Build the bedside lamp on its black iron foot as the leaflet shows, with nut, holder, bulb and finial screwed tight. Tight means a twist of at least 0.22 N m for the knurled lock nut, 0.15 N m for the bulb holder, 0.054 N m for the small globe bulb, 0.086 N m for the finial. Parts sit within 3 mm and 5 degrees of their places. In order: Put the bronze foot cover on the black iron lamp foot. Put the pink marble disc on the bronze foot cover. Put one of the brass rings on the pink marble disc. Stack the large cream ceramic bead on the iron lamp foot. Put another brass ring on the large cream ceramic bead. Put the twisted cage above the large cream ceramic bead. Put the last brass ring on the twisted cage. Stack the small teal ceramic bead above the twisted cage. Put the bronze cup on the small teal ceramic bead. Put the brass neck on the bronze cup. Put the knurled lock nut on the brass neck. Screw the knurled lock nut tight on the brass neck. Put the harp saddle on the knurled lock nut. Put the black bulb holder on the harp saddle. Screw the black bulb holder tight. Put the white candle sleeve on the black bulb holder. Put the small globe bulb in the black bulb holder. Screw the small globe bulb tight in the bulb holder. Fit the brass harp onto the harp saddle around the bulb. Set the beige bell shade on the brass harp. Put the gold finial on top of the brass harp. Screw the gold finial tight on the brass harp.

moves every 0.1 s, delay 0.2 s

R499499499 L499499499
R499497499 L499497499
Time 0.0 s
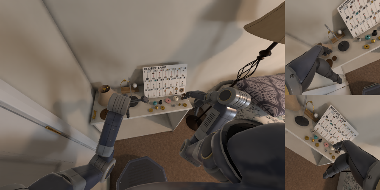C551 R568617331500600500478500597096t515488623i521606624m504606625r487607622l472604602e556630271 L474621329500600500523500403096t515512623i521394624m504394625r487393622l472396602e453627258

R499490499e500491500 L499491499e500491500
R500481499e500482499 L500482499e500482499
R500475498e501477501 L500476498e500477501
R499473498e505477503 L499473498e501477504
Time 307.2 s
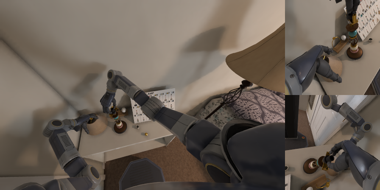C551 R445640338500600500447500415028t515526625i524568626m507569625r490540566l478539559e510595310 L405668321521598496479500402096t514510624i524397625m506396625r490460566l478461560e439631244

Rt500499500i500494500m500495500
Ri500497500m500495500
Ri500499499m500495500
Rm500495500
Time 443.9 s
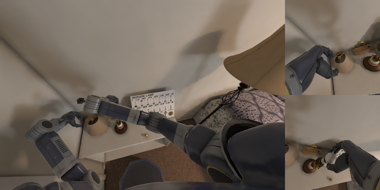C551 R446635339500600500518500598038t515519625i524572625m506572625r490542556l478541551e515609300 L394648319519598508539500408044t515483624i524424626m506423626r490460566l479461559e441632240

R502499499500497500500t500497500i500504500m500504500
R501499499500481500500t500497500i500505500m500505500
R501500499500463500500t500495500i500506500m500507500r500499502l500500503e531511506
R502500499500455500500t500498500m500505500r500498506l500499503
R502500498500454501500r500500505l501498506
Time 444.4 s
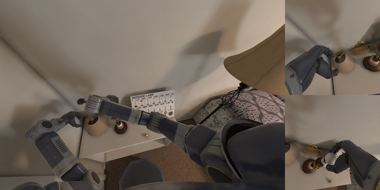C551 R446635339500600500505500600046t515515625i524576625m506576625r490542556l478541551e518610301 L394648319519598508539500408044t515483624i524424626m506423626r490460566l479461559e441632240

R501500498499454501500r500499503l500499504
R500499498499454500500r500500502l500500503
R499499498500454501500r500500502l500500502e520495511
R500499499500454501500r500500502
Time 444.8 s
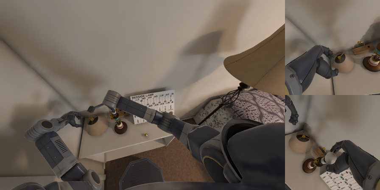C551 R446635339501600500441501581052t515513625i524580625m506581625r490541562l479540556e532615302 L393648319519598508539500408044t515483624i524424626m506423626r490460566l479461559e440632240

R501499499499454501500r500500502
R501499499499454501500r500500502l500500501
R501499499499454501500r500500502
R501499499499454501500
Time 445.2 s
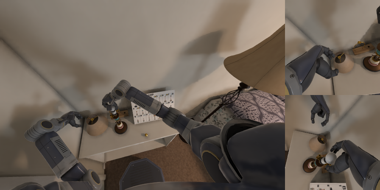C551 R446635338501600500403501523052t515513625i524580625m506581625r490541564l478540558e538611308 L393648319519598508539500408044t515483624i524424626m506423626r490460566l479461559e441632240

R500498498500454501500r500499501l501499501
R500498498500455500500
R501499499500455500500
R501499499500457500500
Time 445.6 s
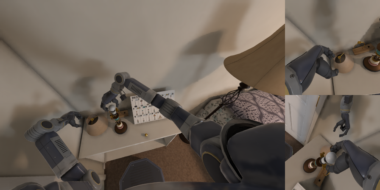C551 R446635338500600500411500455052t515513625i524580625m506581625r490541566l478539559e532601315 L393648318519598508539500408044t515483624i524424626m506423626r490460566l479461559e441632240

R501498498500473501500
hold
R503500499500499500500
hold
